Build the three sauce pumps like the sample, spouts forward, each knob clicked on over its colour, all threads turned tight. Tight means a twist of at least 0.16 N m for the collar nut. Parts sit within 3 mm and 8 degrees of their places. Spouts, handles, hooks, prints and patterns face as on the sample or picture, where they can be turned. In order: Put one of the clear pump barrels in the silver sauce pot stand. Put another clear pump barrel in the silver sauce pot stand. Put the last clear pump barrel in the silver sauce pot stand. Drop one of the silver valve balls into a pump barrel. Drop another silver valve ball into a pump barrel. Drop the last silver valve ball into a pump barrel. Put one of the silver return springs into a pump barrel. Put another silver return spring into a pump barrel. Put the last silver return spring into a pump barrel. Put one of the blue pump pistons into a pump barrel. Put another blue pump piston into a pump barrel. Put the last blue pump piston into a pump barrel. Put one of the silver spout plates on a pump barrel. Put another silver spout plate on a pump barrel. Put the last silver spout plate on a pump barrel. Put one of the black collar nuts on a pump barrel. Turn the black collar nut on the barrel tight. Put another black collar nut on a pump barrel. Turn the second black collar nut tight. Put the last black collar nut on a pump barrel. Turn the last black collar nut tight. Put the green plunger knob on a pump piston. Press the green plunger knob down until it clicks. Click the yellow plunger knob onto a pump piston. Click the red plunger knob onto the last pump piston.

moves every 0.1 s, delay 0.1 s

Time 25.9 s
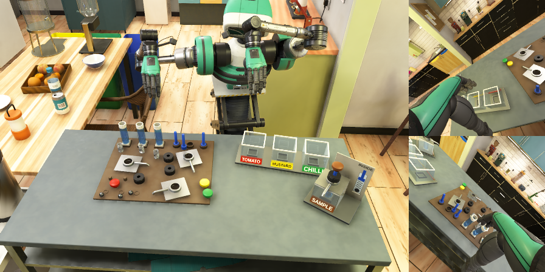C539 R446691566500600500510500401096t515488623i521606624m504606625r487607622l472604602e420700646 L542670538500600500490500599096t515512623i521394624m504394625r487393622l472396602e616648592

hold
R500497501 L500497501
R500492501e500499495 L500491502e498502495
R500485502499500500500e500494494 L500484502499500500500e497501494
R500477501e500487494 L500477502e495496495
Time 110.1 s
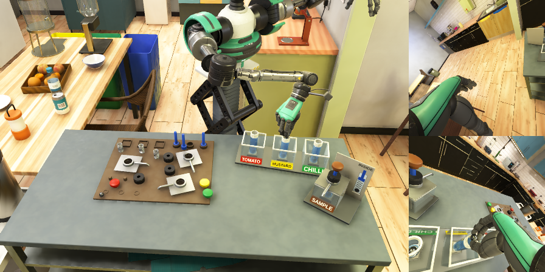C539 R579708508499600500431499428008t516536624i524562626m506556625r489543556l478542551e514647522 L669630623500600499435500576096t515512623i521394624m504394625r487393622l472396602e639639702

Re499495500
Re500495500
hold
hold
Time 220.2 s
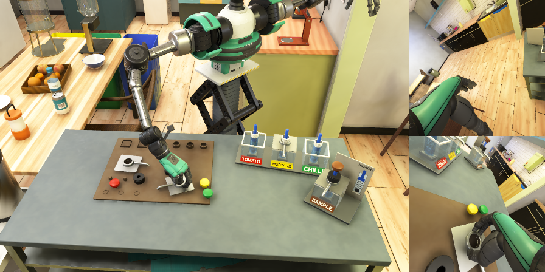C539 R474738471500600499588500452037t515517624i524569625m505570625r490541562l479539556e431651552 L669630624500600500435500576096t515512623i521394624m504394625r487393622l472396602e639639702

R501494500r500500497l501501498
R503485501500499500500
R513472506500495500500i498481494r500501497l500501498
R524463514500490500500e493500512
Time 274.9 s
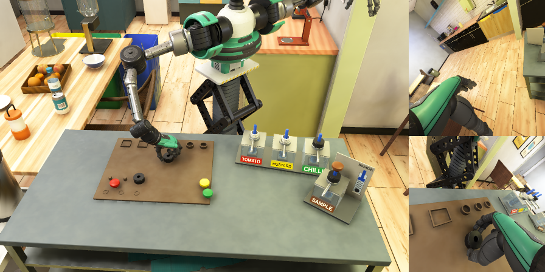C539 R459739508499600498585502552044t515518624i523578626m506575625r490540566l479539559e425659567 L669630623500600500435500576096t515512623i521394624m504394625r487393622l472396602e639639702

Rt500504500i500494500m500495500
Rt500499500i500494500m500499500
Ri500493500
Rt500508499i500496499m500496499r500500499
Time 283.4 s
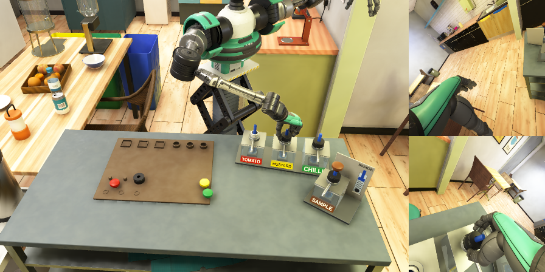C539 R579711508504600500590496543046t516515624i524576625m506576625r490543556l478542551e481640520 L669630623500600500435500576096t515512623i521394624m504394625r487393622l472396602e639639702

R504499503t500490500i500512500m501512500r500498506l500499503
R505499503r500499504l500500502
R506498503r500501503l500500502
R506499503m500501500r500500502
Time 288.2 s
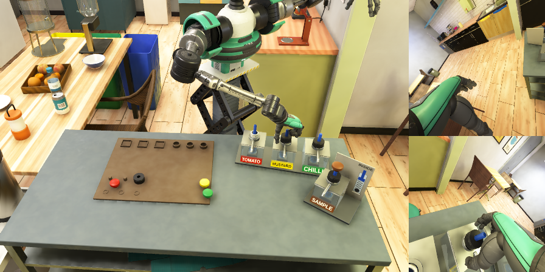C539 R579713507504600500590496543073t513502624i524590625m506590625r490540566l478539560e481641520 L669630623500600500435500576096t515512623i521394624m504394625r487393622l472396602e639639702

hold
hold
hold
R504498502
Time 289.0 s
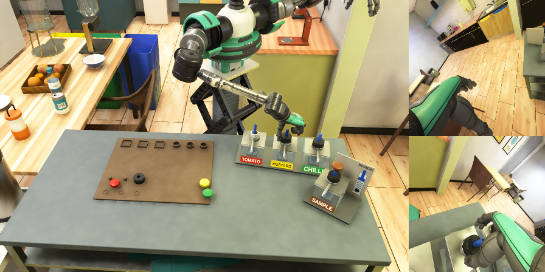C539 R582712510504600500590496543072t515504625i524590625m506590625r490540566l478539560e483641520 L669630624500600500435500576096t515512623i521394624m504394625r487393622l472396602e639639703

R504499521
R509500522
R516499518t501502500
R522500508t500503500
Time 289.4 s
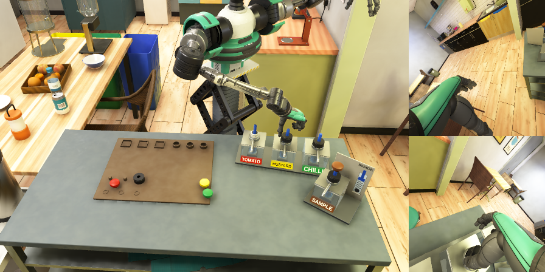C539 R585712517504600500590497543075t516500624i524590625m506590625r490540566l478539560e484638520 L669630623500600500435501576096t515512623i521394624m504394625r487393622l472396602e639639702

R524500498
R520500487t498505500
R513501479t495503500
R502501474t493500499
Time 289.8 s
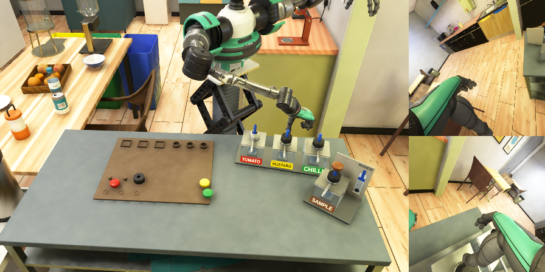C539 R593712516504600500590496543068t520508625i524590625m506590625r490540566l478539560e492639519 L669630624500600499435501576096t515512623i521394624m504394625r487393622l472396602e639639702

R490501475t492495499e497502500
R476502483t495494499
R465503492t498490500
R464504499t503489500
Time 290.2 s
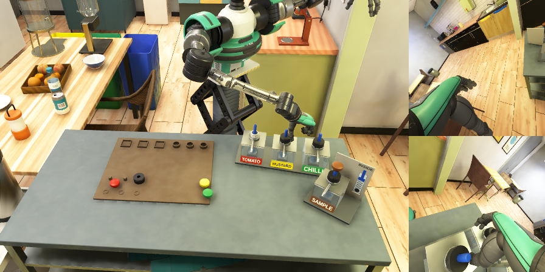C539 R589712508504600500590496543065t508511624i524590625m506590625r490540566l478539560e492640519 L670630623500600500435500576096t515512623i521394624m504394625r487393622l472396602e639639702

R470502501t506491500
R483500501t504497500
R493500500t503501500
Rt502503501
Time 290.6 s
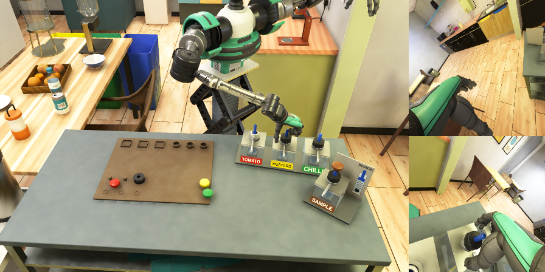C539 R579713508504600500590496543075t514500624i524590625m506590625r490540566l478539560e481641520 L669630624500600500435501576096t515512623i521394624m504394625r487393622l472396602e639639702

hold
hold
hold
hold
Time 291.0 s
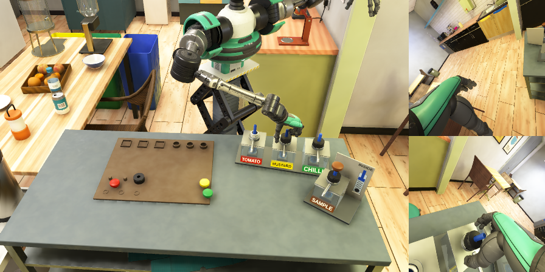C539 R579713508504600500590496543072t515503625i524590625m506590625r490540566l478539560e481641520 L669630623500600500435500576096t515512623i521394624m504394625r487393622l472396602e639639702

hold
R500499500t500501500i500497500m500497500
Rt500503500i500495500m500495500
Ri500495500m500495500
Rt500503500i500495500m500495500
Rt500503500i500495500m500495500
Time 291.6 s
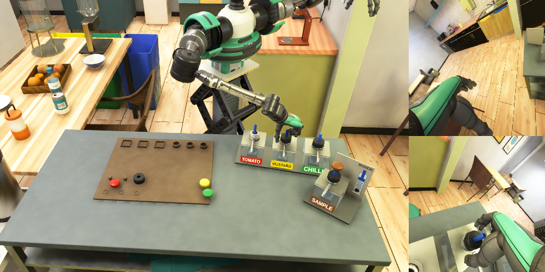C539 R579712508504600500590496543066t515505625i524586625m506586625r490540566l478539560e481641520 L669630623500600500435500576096t515512623i521394624m504394625r487393622l472396602e639639702

Rt500503500i500495500m500495500
Rt500503500i500495500m500495500
Rt500503500i500495500m500495500
Rt500503500i500495500m500495500
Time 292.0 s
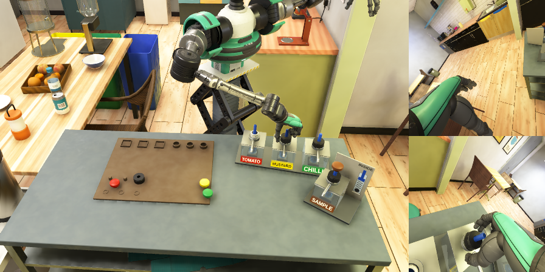C539 R579712508504600500590496543057t515508625i524580625m506580625r490540566l478539560e481641520 L669630623500600500435500576096t515512623i521394624m504394625r487393622l472396602e639639702

Rt500504500i500495500m500495500
Rt500504500i500495500m500495500
Rt500504500i500495500m500495500
Rt500505500i500495500m500495500
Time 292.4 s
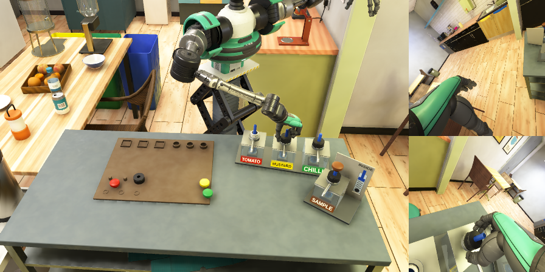C539 R579712508504600500590496543046t515513625i524574625m506574625r490540566l478539560e481641520 L669630623500600500435500576096t515512623i521394624m504394625r487393622l472396602e639639702

R500500501500502500500t500505500i499500500m500495500
R499500500500515500500t500506500i500501500m500495500
R498501500501528501500t500502500i500498500m500499500
R498501500501535500500t501512498i500492499m500495498r500500499l501500499
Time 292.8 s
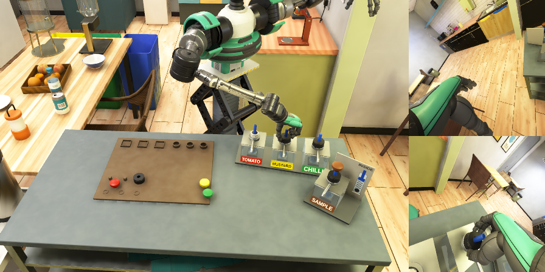C539 R579713508504600500593497537039t515517625i523572626m506569626r490540566l478539560e480640520 L669630623500600500435500576096t515512623i521394624m504394625r487393622l472396602e639639702

R499501501501534500500t502523494i499487497m500489495r500500497l501500497
R499500501502533500500t503530492i498484496m499485494e496481504
R500500502502531500500t504528492m499485494r500500497l501500497e498492502
R500501502501531500500t504530491i498483495m499483494r500500497l501500497e495506500
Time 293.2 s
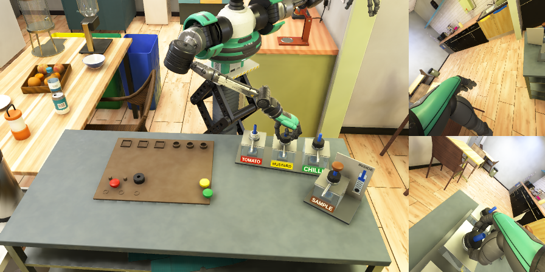C539 R579713508503600500599497490035t514520624i524570626m506569625r490540563l479539557e476633522 L669630623500600500435500576096t515512623i521394624m504394625r487393622l472396602e639639702

R499500501501534501500t505530491e497515498
R499500500501537501500r500500497l500500498
R500500500501539500500r500501497l500500498
R500500501501539500500
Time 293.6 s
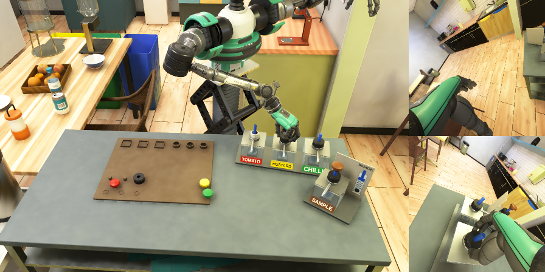C539 R579713507503600501584497446034t514520624i525570625m506569625r490540560l479539555e475637522 L669630623500600500435500576096t515512623i521394624m504394625r487393622l472396602e639639702

R500500501501539501500t505530491r500501498l500501498e526500495
R500500501501539501500
R500500501501539501500e535496496
R500500501502539501500r500501499l500501499
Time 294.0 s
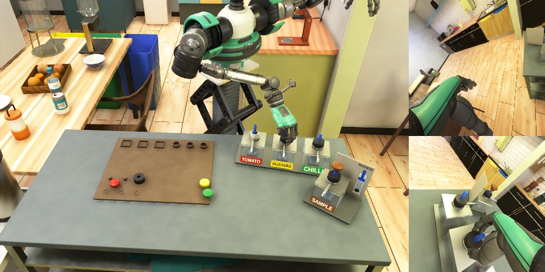C539 R579713507504600500545498410034t514520624i525569625m506568625r490541558l479540552e484637520 L669630623500600500435500576096t515512623i521394624m504394625r487393622l472396602e639639702

R500499501502539501500
R500499501502536501500t509531491i497484496l500501499
R500499502501527501500t511531491r499501499
R499499501500494500500
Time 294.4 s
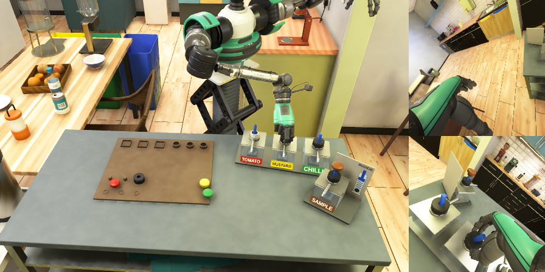C539 R579713507505600500494500400033t508520624i525568625m506569625r490542557l478541551e497638519 L669630623500600500435500576096t515512623i521394624m504394625r487393622l472396602e639639702

Rt518531491m499482493
hold
hold
Rt514532490
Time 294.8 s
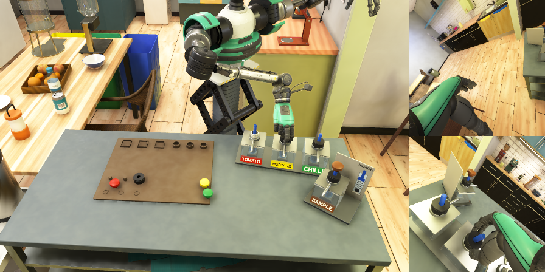C539 R579713507505600499501499400034t511520624i525568626m507569625r490542556l478542551e495638519 L669630623500600500435500576096t515512623i521394624m504394625r487393622l472396602e639639702

Rt511523495i497489497m499488496
R500500500t503507499i499497499m499496499
Rt500499500i500501500m500501500e501498500
Rt500499500i500501500m500501500
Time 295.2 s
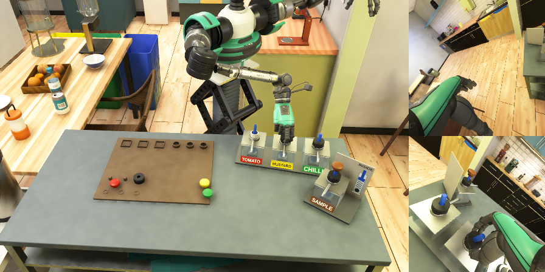C539 R579713507505600500501500400035t511519624i525568626m507569625r490542556l478542551e495638519 L669630623500600500435500576096t515512623i521394624m504394625r487393622l472396602e639639702

Rt501498500i500502500m500502500
R500498501t501498500i500502500m500502500
R500497501t502495500i500508500m500506500r500499502l500499501
R500492500500500500500t503493500i499511500m500510500r500499504l500499504
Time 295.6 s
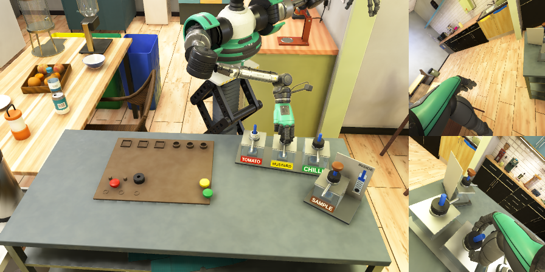C539 R579713508505600500500500400040t510516624i525571626m507572626r490542556l478542551e496638519 L669630623500600500435500576096t515512623i521394624m504394625r487393622l472396602e639640702

R498486498500499500500t503489500i499515500m499514500l500499503
R493479492500498500500t503493500r500499506l501499505
R485477485500497500500e478490502
R473482473500496500500r500499505l500500503e463494503
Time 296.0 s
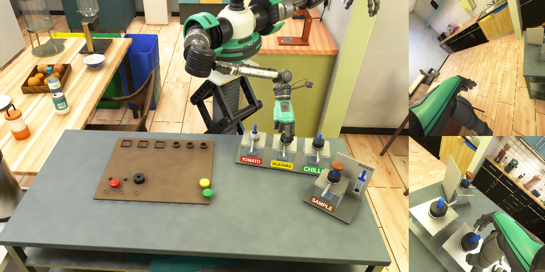C539 R578708506505600500501500400064t514507624i524586626m506585626r490541561l478540555e493636520 L669630623500600500435500576096t515512623i521394624m504394625r487393622l472396602e639640702

R462491464500494501500r500500502l500500502e454501505
R455499460500493501500r500500502e449508508
R453502461499493501500e450510511
R451505463499493500500l501500501e450511516
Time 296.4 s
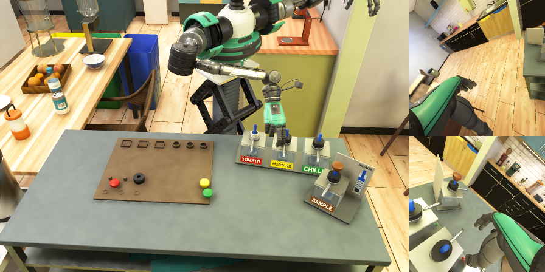C539 R564703493504600500509500400067t515506624i524588626m506587626r490540565l478540558e476636522 L669630623500600500435500576096t515512623i521394624m504394625r487393622l472396602e639639702

R450507465499493500500i500499500e453511518
R449509468500493501500
R448508471500493501500l500499501
R446511474500493501500
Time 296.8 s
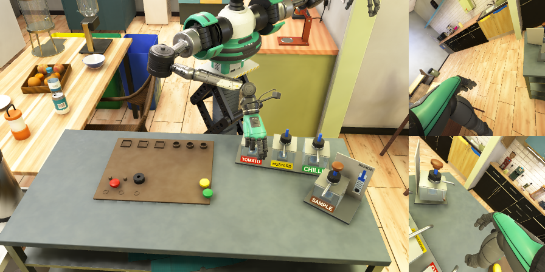C539 R544705479503600500519499402066t515506624i524587626m506587626r490540566l479540559e457641528 L669630623500600499435500576096t515512623i521394624m504394625r487393622l472396602e639639702

R445512477499493501500
R444512480499493501500
R443513483499493500500
R442513486500493500500
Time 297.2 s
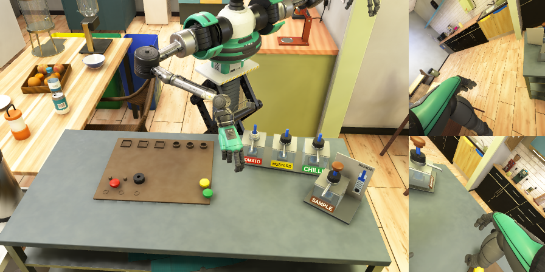C539 R522710469502600500529499404066t515506624i524587626m506587626r490540566l478539560e443647538 L669630623500600500435500576096t515512623i521394624m504394625r487393622l472396602e639639702

R441514490500493501500e477514529
R441513494500493501500e479514529
R441513497499493501500e482513528
R441513500499493501500e484511528
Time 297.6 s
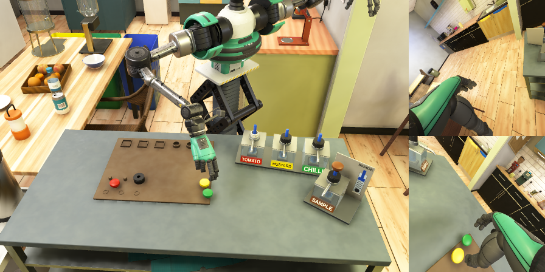C539 R498716464501600500538499407066t515506624i524587626m506587626r490540566l478539560e433653550 L669630623500600500435500576096t515512623i521394624m504394625r487393622l472396602e639639702

R441513504500493501500e486509527
R441513507500493501500e488510527
R441513510500493501500e490512526
R442512512500492501500
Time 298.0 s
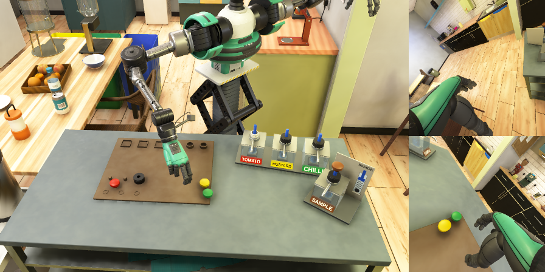C539 R473721465500600500547500412066t515506624i524587626m506587626r490540566l478539560e427657562 L669630623500600500435500576096t515512623i521394624m504394625r487393622l472396602e639639702

R442513515500492501500
R443512518500493501500
R445512520500494501500e497515521
R451511519500496501500
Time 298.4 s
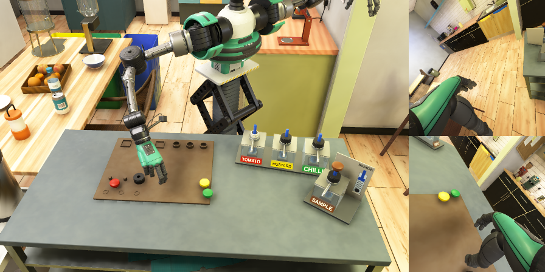C539 R450727471500600500555500417066t515506624i524587626m506587626r490540566l478539560e424661571 L669630623500600500435500576096t515512623i521394624m504394625r487393622l472396602e639639702

R461510516500497501500
R476509510
R489509505
R497506501
